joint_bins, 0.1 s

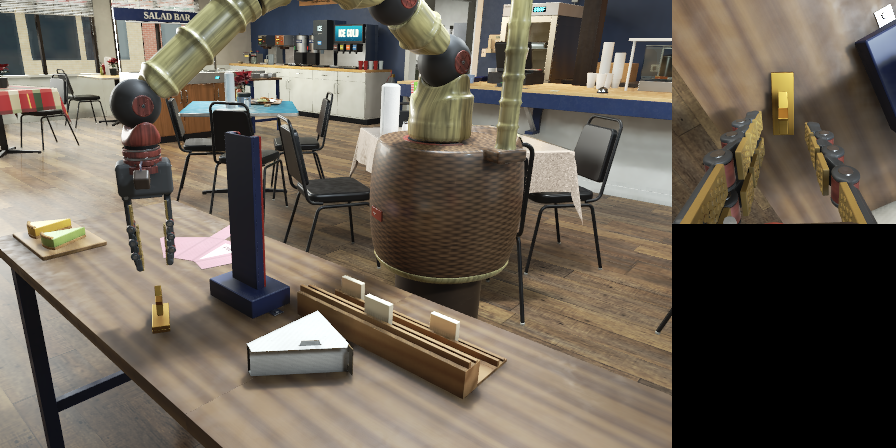R joints -15 53 17 59 0 51 107, 755 200 138, -1 -1 -100, -100 2 1, 39. Torso joints 291. Base. Camera 760 1163 511, -34 -88 -32, -94 35 1

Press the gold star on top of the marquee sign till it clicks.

128 130 128 127 128 127 128 76 128 128 128 128
